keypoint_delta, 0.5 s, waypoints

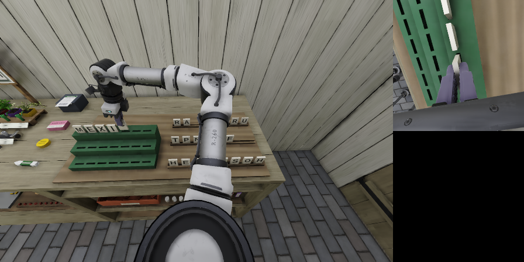R -334 414 430, -20 98 -1, -4 0 100, 6. Base. Camera 596, 0 74 67, 100 0 0

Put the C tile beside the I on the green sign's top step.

R501521500500500506501500494
